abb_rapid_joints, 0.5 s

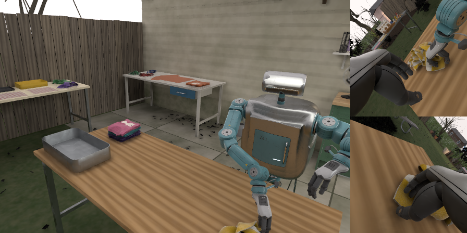R joints 81 -9 -87 54 46 -49 39, 598 146 819, 6 3 -100, 82 57 7, 34, tips 15 22 124, 21 71 125, 4 71 125. L joints 66 76 -42 125 75 -65 23, 494 291 1013, 13 -6 -99, -90 41 -14, 42, tips 15 -18 124, 21 -75 126, 5 -76 126. Torso joints 246. Base. Camera 1405 330 1576, -72 -60 -34, -65 76 2
T_ROB_R: MoveAbsJ [81.1,-8.9,-87.2,53.8,46.5,-49.0,39.0], vmax, fine, tool0;
T_ROB_R: g_MoveTo 33.8;
T_ROB_R: Set_thumb [15.1,22.3,124.1];
T_ROB_R: Set_index [21.0,70.9,125.0];
T_ROB_R: Set_middle [4.0,71.3,125.1];
T_ROB_L: MoveAbsJ [66.1,75.8,-41.6,124.5,75.1,-64.6,22.6], vmax, fine, tool0;
T_ROB_L: g_MoveTo 42.2;
T_ROB_L: Set_thumb [15.2,-18.1,124.3];
T_ROB_L: Set_index [21.4,-75.1,125.6];
T_ROB_L: Set_middle [4.6,-75.6,125.7];
Set_torso [246.0];
Set_base [0.0,0.0,0.0];

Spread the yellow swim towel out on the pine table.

T_ROB_R: MoveAbsJ [80.6,-9.1,-87.3,53.1,46.2,-48.4,38.8], vmax, fine, tool0;
T_ROB_R: g_MoveTo 20.1;
T_ROB_R: Set_thumb [16.0,34.1,122.0];
T_ROB_R: Set_index [21.0,64.9,124.0];
T_ROB_R: Set_middle [4.0,67.2,124.0];
T_ROB_L: MoveAbsJ [66.1,75.7,-41.6,124.4,75.1,-64.6,22.5], vmax, fine, tool0;
T_ROB_L: g_MoveTo 42.4;
T_ROB_L: Set_thumb [15.1,-18.4,124.3];
T_ROB_L: Set_index [21.4,-75.4,125.6];
T_ROB_L: Set_middle [4.6,-75.5,125.7];
Set_base [0.0,-0.2,0.0];
